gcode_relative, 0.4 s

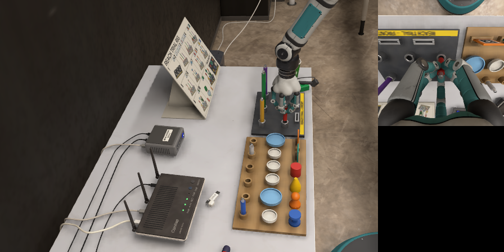R 482 -207 98, 0 0 -100, 81 59 0, 10, tips 0 -13 145, 12 -4 145, 8 10 145, -8 11 146, -13 -4 145. Base. Camera 464 1168 1087, 22 -76 -61, -97 -20 -10

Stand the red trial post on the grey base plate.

G91 G1 X0.1 Y0.9 Z-3.9 A0.0 B0.0 C0.0 S0.0
M100 (index) 1.3 -1.0 1.2
M100 (ring) -1.0 0.2 0.2
M100 (little) -1.1 -0.9 0.3
